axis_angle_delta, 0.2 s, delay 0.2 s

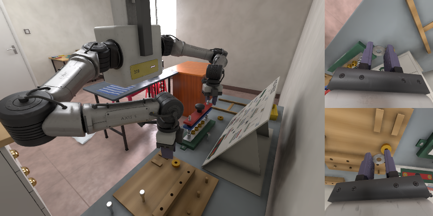R 433 -267 92, 0 1 -100, -37 93 1, 25. L 392 186 87, -1 0 -100, 77 64 -1, 27. Base. Camera 676 -587 472, -56 68 -47, 78 62 -4

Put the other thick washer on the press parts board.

right position: 0.4 -4.0 -5.6; rotation: -0.03 0.00 -1.00 16.0; gripper: 0.0
left position: 0.0 0.1 -6.1; rotation: 0.03 -0.01 -1.00 15.5; gripper: 0.0
base: 0.0 0.0 0.0
